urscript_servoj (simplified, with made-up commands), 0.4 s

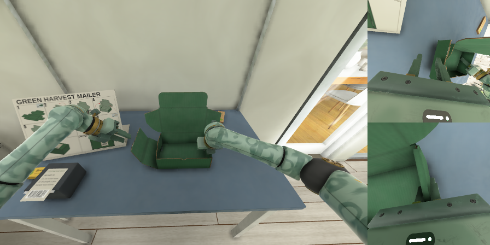R joints 71 27 -75 94 69 -95 92, 590 -116 25, 44 0 -90, 2 -100 0, 9. L joints 50 49 -28 99 104 -93 63, 570 266 122, 34 -48 -81, 3 -86 52, 34. Torso joints 257. Base. Head 0 39. Camera 183 0 524, 78 0 -63, 0 -100 0
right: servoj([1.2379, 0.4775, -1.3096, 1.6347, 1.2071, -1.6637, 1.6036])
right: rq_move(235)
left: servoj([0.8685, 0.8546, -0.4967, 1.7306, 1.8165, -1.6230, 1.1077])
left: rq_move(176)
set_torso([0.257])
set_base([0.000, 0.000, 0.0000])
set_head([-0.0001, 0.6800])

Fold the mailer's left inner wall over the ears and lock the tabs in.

right: servoj([1.2162, 0.4724, -1.3180, 1.6129, 1.1602, -1.6167, 1.5867])
right: rq_move(255)
left: servoj([0.8072, 0.7764, -0.5078, 1.7202, 1.7194, -1.5121, 1.0837])
left: rq_move(134)
set_torso([0.256])
set_base([0.000, 0.000, -0.0002])
set_head([-0.0028, 0.6815])
